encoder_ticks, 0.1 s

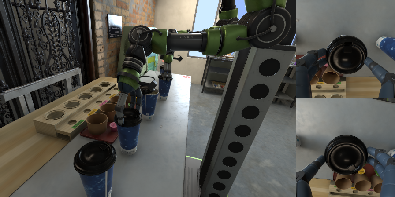R joints -33 -25 109 -38 -97 -71, 275 -174 162, 1 0 -100, -24 97 0, 88, tips 0 -52 144, 12 53 146, -12 53 146. L joints 10 -21 107 -41 -76 -98, 323 335 168, 1 2 -100, 10 99 2, 80, tips 0 49 144, 12 -49 147, -12 -48 147. Torso joints 824. Base. Camera 166 746 438, 20 -88 -43, -96 -26 7
1671,1762,3287,1618,944,1243,88,0,-52,144,12,53,146,-12,53,146,2157,1804,3266,1583,1181,929,80,0,49,144,12,-49,147,-12,-48,147,824,0,0,2048

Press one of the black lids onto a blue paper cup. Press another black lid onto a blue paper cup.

1671,1761,3290,1618,942,1242,73,0,-15,139,12,23,144,-12,23,144,2163,1805,3270,1596,1178,918,65,0,27,143,12,-32,146,-12,-32,146,824,0,0,2048
